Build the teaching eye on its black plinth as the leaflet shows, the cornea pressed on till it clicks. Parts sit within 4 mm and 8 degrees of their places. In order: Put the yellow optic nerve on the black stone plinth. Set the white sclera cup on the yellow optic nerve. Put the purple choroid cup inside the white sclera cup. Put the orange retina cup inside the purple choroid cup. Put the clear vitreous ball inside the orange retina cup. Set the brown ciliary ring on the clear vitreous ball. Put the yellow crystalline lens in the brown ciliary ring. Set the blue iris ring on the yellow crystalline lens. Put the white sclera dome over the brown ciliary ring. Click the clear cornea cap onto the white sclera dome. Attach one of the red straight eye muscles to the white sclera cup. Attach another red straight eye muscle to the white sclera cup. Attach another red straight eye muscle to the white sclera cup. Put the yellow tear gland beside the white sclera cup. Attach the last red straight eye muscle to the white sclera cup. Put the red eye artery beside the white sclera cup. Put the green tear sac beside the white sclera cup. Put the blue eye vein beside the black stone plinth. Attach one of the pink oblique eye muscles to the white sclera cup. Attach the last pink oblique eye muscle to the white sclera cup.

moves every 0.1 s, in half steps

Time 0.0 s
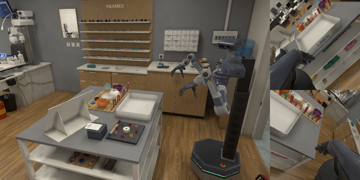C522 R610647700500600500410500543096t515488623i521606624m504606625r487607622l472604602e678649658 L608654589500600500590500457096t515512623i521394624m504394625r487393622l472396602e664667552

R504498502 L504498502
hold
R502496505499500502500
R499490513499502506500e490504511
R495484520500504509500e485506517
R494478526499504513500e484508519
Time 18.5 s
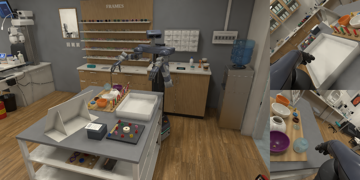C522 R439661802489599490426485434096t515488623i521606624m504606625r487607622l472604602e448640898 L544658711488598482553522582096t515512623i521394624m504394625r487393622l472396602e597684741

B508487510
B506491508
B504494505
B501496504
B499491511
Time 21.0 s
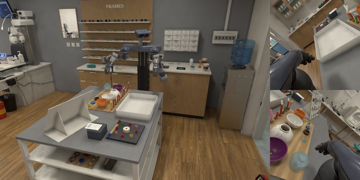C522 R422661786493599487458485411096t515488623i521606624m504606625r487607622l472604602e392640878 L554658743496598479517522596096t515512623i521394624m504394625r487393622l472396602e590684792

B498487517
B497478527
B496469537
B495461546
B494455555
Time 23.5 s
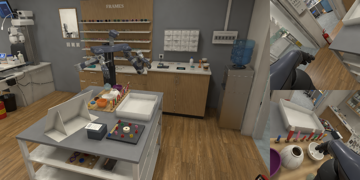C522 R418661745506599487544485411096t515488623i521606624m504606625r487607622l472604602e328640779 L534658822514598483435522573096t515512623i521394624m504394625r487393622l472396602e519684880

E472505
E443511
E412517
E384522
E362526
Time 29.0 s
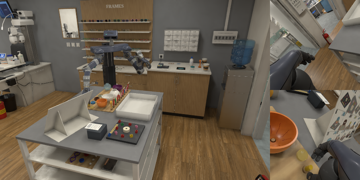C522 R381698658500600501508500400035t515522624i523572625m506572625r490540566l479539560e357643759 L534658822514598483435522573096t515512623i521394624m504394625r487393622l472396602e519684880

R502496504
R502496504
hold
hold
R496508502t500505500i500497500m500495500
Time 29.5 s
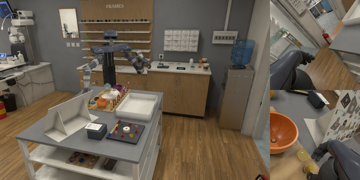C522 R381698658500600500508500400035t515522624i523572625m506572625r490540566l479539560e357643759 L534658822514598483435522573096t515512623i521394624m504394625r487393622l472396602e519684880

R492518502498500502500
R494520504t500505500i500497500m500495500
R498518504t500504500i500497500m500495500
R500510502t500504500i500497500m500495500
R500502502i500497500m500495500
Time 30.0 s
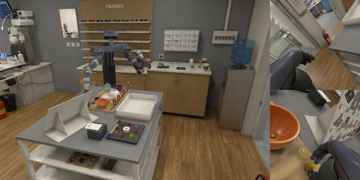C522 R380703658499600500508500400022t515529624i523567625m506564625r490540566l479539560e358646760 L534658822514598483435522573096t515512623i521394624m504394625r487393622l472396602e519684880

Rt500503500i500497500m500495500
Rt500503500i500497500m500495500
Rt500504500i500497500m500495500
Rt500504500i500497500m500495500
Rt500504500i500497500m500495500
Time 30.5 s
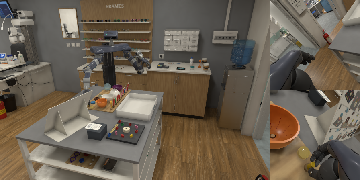C522 R380703658500600500508500400010t515534624i523562625m506556625r490540566l479539560e358646760 L534658822514598483435522573096t515512623i521394624m504394625r487393622l472396602e519684880

Rt500504500i500497500m500495500
Rt500504500i500496500m500495500
Rt500499500
Rt500505498i500499499m500498498r500500499
Rt501511496i499497498m499497497r500500497l500500498
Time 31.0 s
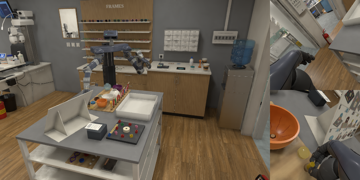C522 R380703658500600500508500400005t515536624i524560625m506551625r490540566l479539560e358646760 L534658822514598483435522573096t515512623i521394624m504394625r487393622l472396602e519684880

R502494504t502516494i499496498m499496497l501500497
R502474504t502513495i499494498r500500497
R504452504t502506499i499494499m500499500r500500497l501501497
R516442512t501501500i499495499m500501501r500500497
R534442522500498500500r500500497l500500498e482476502
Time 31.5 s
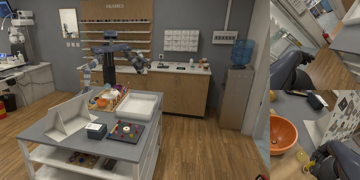C522 R383693659500600499508499400002t515538624i524562625m506549624r490540561l479540555e355643760 L534658822514598483435522573096t515512623i521394624m504394625r487393622l472396602e519684880

R556442534500496500500l500500498e482476502
R572446543t502505499i499495499m500499500r500501498e490482500
R582450547500496500500t502507498i499494498m500498499l500501498e498482496
R584456549t502508498r499501498
R584458549502496500500t502509497i499493498m500498499l500501498
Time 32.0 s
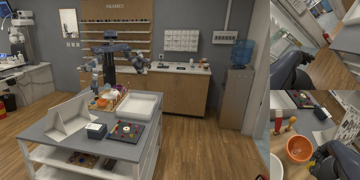C522 R401681669499600499511499401002t515538624i523561625m506548624r490541558l479541553e352637760 L534658822514598483435522573096t515512623i521394624m504394625r487393622l472396602e519684880

R586462549t502511497i499493498m500498499r500501498
R586464551500496500500t502512496i499492497m500497498e524482486
R588466551500496500500t502511496r500501499e530478484
R588468551500496500500i499490497r499502499e538480482
R588470551502496498500t502509497i499491497m500498499e540484484
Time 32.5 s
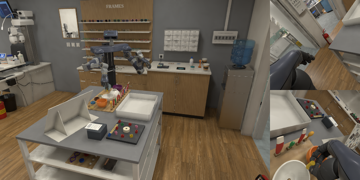C522 R427671684499600499515499401000t515539624i524561625m506548623r490543556l478541551e359633757 L534658822514598483435522573096t515512623i521394624m504394625r487393622l472396602e519684880

R584472549502496498500t502507498i498492498m500499500e544484484
R580474545500496500500t502506498i498493498e546486486
R564478536t502504499i499495499m500501501e542486488
R544486526500498500500t502504499r500500501
R522492514r500499501l500500501
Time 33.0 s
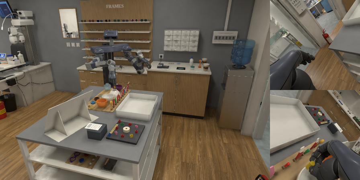C522 R444666693500600499517500401002t515538624i524561626m506548624r490543556l478541551e369629753 L534658822514598483435522573096t515512623i521394624m504394625r487393622l472396602e519684880

hold
R498498502r500500501
Rr500500501
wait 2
R498500502
R496500502
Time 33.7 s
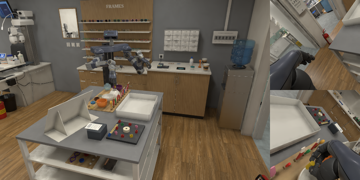C522 R445666693500600500517500401002t515538624i524561626m506549624r490542558l478541552e369629753 L534658822514598483435522573096t515512623i521394624m504394625r487393622l472396602e519684880

hold
hold
hold
B500501500
B502503498
B504507496
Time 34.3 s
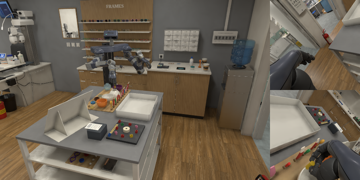C522 R444666693500600500517500401002t515538624i524561626m506549624r490542558l478541552e370629754 L534658821514598483435522573096t515512623i521394624m504394625r487393622l472396602e519684880

B506512494
B508516492
B510519490
B511522489
B513526487
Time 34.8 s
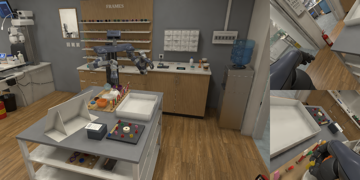C522 R450666693500600500513500401002t515538624i524561626m506549624r490542558l478541552e376629756 L544658818513598483438522575096t515512623i521394624m504394625r487393622l472396602e530684878

B515530485
B518533483
B519536481
B521540479
B522543478
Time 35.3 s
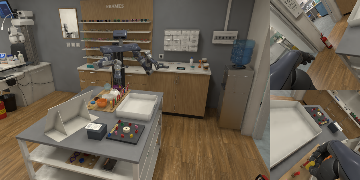C522 R459666693500600500506500400002t515538624i524561626m506549624r490542558l478541552e389629760 L562658810512598482444522580096t515512623i521394624m504394625r487393622l472396602e551684871

B524545477
B526548475
B527551473
B528553472
B529555472
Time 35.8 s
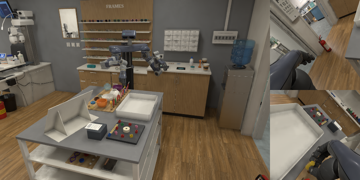C522 R472666691500600500496500400002t515538624i524561626m506549624r490542558l478541552e409629765 L587658798510598481452522585096t515512623i521394624m504394625r487393622l472396602e581684860

B531557471
B532559469
B532561468
B533562468
B534563468
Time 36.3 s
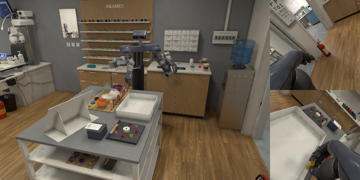C522 R488666687500600500484500401002t515538624i524561626m506549624r490542558l478541552e434629768 L614658779508598479462522590096t515512623i521394624m504394625r487393622l472396602e615684842

B535564467
B535565466
B535565466
B535566466
B536566466
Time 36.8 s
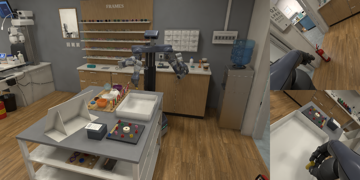C522 R504666681500600500471500404002t515538624i524561626m506549624r490542558l478541552e461629768 L642658756505598479474522594096t515512623i521394624m504394625r487393622l472396602e651684818

B536566466
B535565466
B535564466
B534563467
B534563467
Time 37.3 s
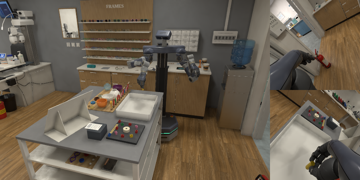C522 R519666672499600500459500409002t515538624i524561626m506549624r490542558l478541552e488629764 L665658729502598478487522597096t515512623i521394624m504394625r487393622l472396602e682684789

B533562468
B532560469
B531558470
B530557470
B529555472
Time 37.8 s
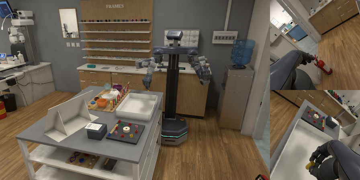C522 R532666663499600500449500414002t515538624i524561626m506549624r490542558l478541552e512629758 L684658702500598478498522598096t515512623i521394624m504394625r487393622l472396602e708684760

B528552473
B527549474
B525547475
B523545477
B522542479
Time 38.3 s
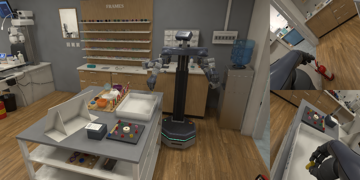C522 R540666655499600500442500419002t515538624i524561626m506549624r490542558l478541552e531629751 L695658681498598478507522597096t515512623i521394624m504394625r487393622l472396602e726684733

B520539480
B518535482
B517532484
B515528485
B513525487
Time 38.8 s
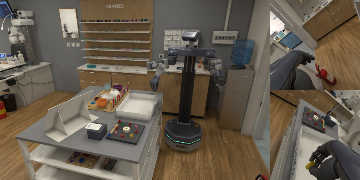C522 R547666648499600500436500423002t515538624i524561626m506549624r490542558l478541552e543629745 L703658662496598479514522597096t515512623i521394624m504394625r487393622l472396602e737684714

B511522489
B509518491
B507514493
B505510495
B503506496
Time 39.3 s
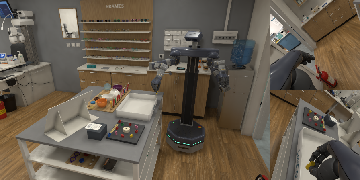C522 R550666645499600500434500425002t515538624i524561626m506549624r490542558l478541552e549629742 L706658655496598479516522596096t515512623i521394624m504394625r487393622l472396602e742684704

B502502498
B506502496
B516506489
B528510480
B539513474
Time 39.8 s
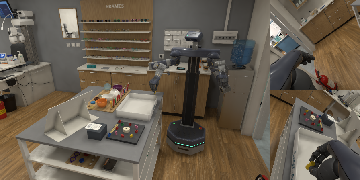C522 R544665642499600500430499428002t515538624i524561626m506549624r490542558l478541552e549629738 L700658645495597478521522595096t515512623i521394624m504394625r487393622l472396602e740684694

B546516470
B549517467
B549516466
B546515468
B540514472
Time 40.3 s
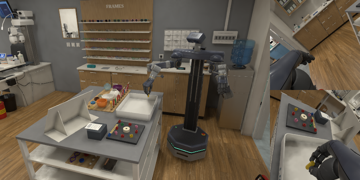C522 R527666630499600500422500437002t515538624i524561626m506549624r490542558l478541552e544629727 L683658614492598480532522592096t515512623i521394624m504394625r487393622l472396602e728684659

B532511478
B522507485
B510504493
hold
hold
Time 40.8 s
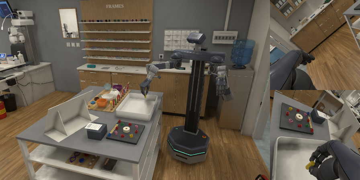C522 R522666628499600500420500440002t515538624i524561626m506549624r490542558l478541552e541629723 L677658606491598480536522591096t515512623i521394624m504394625r487393622l472396602e722684646

hold
hold
hold
hold
hold
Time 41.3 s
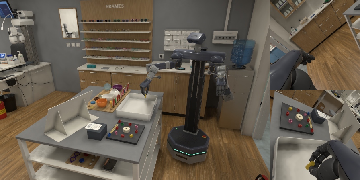C522 R521666628500600500420500440002t515538624i524561626m506549624r490542558l478541552e541629722 L677658606491598480536522591096t515512623i521394624m504394625r487393622l472396602e722684646

hold
hold
hold
B503501498
B508503494
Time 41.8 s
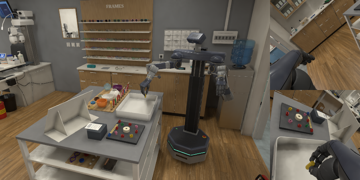C522 R521666628499600500420499441002t515538624i524561626m506549624r490542558l478541552e541629722 L676658606491598480536522591096t515512623i521394624m504394625r487393622l472396602e722684646

B516506489
B523509485
B529511481
B535513476
B541515472
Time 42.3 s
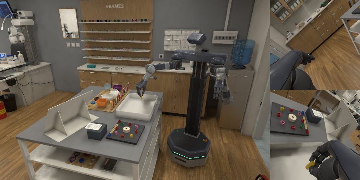C522 R512666623499600500416500446002t515538624i524561626m506549624r490542558l478541552e538629716 L665658591490598480541522588096t515512623i521394624m504394625r487393622l472396602e713684629

B546517469
B550518467
B553518464
B555519463
B557520462
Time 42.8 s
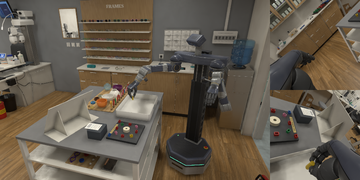C522 R490666615500600500409500458002t515538624i524561626m506549624r490542558l478541552e530629705 L637658561487598482554522581096t515512623i521394624m504394625r487393622l472396602e693684595

B558521461
B558520461
B556520462
B554519463
B551518465
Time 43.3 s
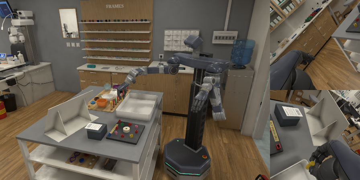C522 R467666611500600500404500472002t515538624i524561626m506549624r490542558l478541552e520629693 L605658536485598484565522573096t515512623i521394624m504394625r487393622l472396602e664684561

B548517468
B543516471
B538514474
B532512478
B526510483
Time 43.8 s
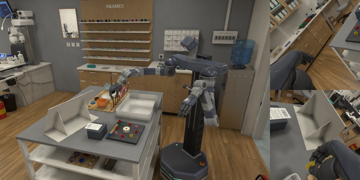C522 R451666609500600500402500482002t515538624i524561626m506549624r490542558l478541552e511629686 L580658521483598486572522566096t515512623i521394624m504394625r487393622l472396602e641684539

B519507487
B512504491
hold
hold
hold
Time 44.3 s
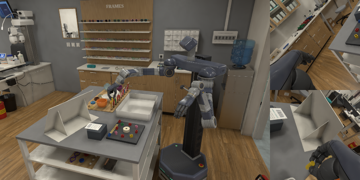C522 R448666610500600500401500484002t515538624i524561626m506549624r490542558l478541552e509629685 L576658519483598486573522564096t515512623i521394624m504394625r487393622l472396602e634684534

hold
hold
R510508480
R522516460500498500500
R534524440
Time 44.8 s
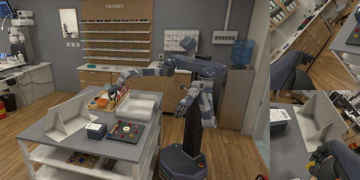C522 R450668605500600500401500483002t515538624i524561626m506549624r490542558l478541552e508630682 L575658519483598486573522564096t515512623i521394624m504394625r487393622l472396602e634684534

R540532426500498500500e494510444
R542534418500496500500e496510438
R544534416e500512438
R544536418500496502500e502514432
R544536418e506512430
